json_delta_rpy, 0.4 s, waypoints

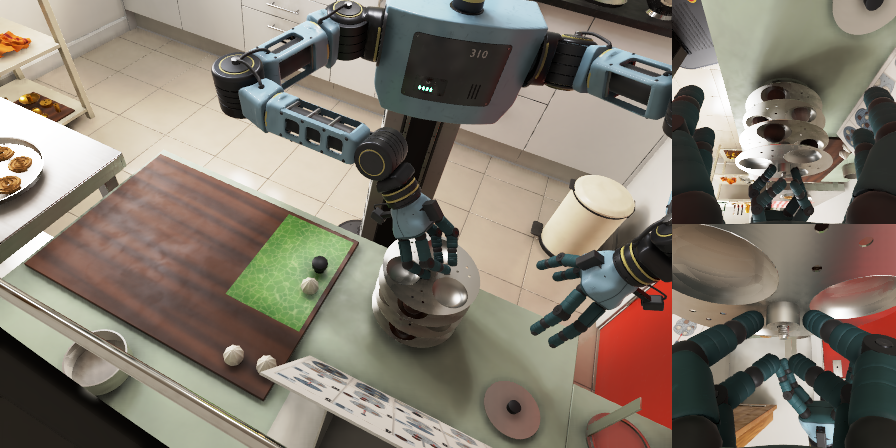R 522 -7 184, 37 60 -71, -85 53 0, 27, tips 19 -22 130, 19 21 130, -19 11 127, -19 -11 127. L 565 171 190, -10 -37 -92, 97 -26 0, 112, tips 19 66 131, 19 -66 131, -19 -66 131, -19 66 131. Base. Camera 973 -187 776, -65 -1 -76, -12 99 9

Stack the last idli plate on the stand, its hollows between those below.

{"right": {"position": {"x": -5.4, "y": -11.0, "z": 7.2}, "rotation": {"roll": -0.5, "pitch": 0.3, "yaw": -1.0}, "grip": 0.45, "thumb": {"thumb_x": -0.1, "thumb_y": -15.2, "thumb_z": 1.1}, "index": {"index_x": 0.0, "index_y": 8.5, "index_z": 1.1}, "middle": {"middle_x": 0.0, "middle_y": 18.1, "middle_z": 4.2}, "ring": {"ring_x": 0.0, "ring_y": -18.1, "ring_z": 4.2}}, "left": {"position": {"x": 0.1, "y": 0.1, "z": -0.1}}, "base": {"forward": -0.2, "left": -0.1, "turn_left": 0.0}}
